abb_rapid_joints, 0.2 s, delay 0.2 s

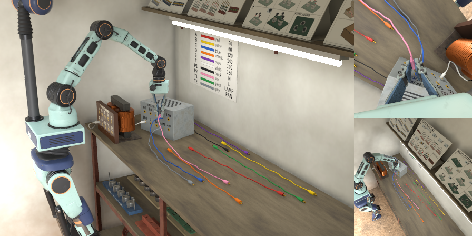R joints -14 35 -11 94 10 51 -58, 560 58 156, 2 3 -100, -83 56 0, 12. Torso joints 423. Base. Camera -508 -2234 966, 43 85 -31, 89 -46 -1
MoveAbsJ [-13.6,34.9,-11.1,93.9,10.2,51.1,-58.0], vmax, fine, tool0;
g_MoveTo 12.1;
Set_torso [422.8];
Set_base [0.0,0.0,0.0];

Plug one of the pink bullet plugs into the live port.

MoveAbsJ [-30.9,33.9,-19.2,96.2,14.1,50.8,-21.4], vmax, fine, tool0;
g_MoveTo 0.0;
Set_base [0.0,-0.1,0.0];
